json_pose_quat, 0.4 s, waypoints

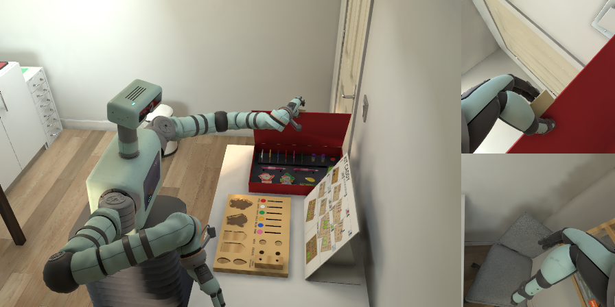R 400 -473 348, 0 0 -100, 65 -76 0, 81, tips 13 -10 103, 18 89 104, 3 90 105. L 605 507 329, 28 67 -69, -27 -63 -73, 36, tips 12 -15 105, 18 -63 105, 4 -64 105. Base. Camera 572 -1090 1266, -14 79 -59, 99 14 -4
{"right": {"position": [0.400, -0.473, 0.348], "rotation": [0.001, -0.939, -0.343, 0.000], "gripper": 0.081, "thumb": [0.013, -0.010, 0.103], "index": [0.018, 0.089, 0.104], "middle": [0.003, 0.090, 0.105]}, "left": {"position": [0.605, 0.507, 0.329], "rotation": [0.389, -0.899, 0.183, -0.079], "gripper": 0.036, "thumb": [0.012, -0.015, 0.105], "index": [0.018, -0.063, 0.105], "middle": [0.004, -0.064, 0.105]}, "base": [0.000, 0.000, 0.000]}

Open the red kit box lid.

{"right": {"position": [0.400, -0.472, 0.349], "rotation": [0.001, -0.941, -0.339, 0.000]}, "left": {"position": [0.602, 0.624, 0.354], "rotation": [0.382, -0.895, 0.210, -0.088], "thumb": [0.013, -0.015, 0.105], "index": [0.018, -0.064, 0.106]}}
